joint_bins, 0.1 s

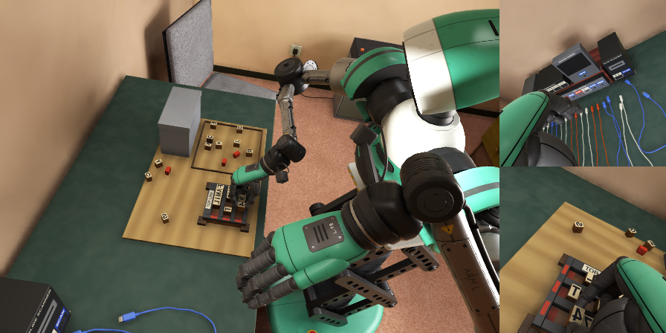R joints 51 52 -76 135 18 -84 102, 394 -86 64, 7 25 -97, 96 -29 0, 8, tips 15 30 124, 16 60 125, 7 45 63, -10 42 56, -22 41 51. L joints 104 68 -53 109 84 -104 37, 438 302 449, 0 0 -100, -100 0 0, 96, tips 15 12 123, 21 -106 124, 4 -106 125, -13 -107 122, -28 -104 102. Torso joints 282. Base. Camera 583 498 902, -21 -64 -74, -98 18 12

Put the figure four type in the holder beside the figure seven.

128 128 128 128 128 128 128 0 128 128 128 128 128 128 128 128 128 128 128 128 128 128 128 128 128 128 128 128 128 128 255 128 128 128 128 128 128 128 128 128 128 128 128 128 128 128 128 128 128 128
